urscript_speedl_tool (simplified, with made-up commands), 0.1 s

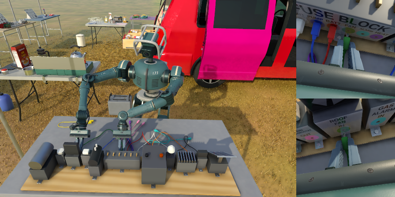R -403 844 767, -1 75 -66, -100 1 3, 12. L -143 842 766, -1 75 -66, -100 0 1, 12. Base. Camera 894, 1 52 85, 100 -2 0

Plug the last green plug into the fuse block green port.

right: speedl(in_tool([0.022, 0.002, 0.020, 0.00, 0.00, 0.00]), a=5)
right: rq_move(255)
left: speedl(in_tool([0.022, 0.001, 0.018, 0.00, 0.00, 0.00]), a=5)
left: rq_move(255)
set_base([0.000, 0.000, 0.00])
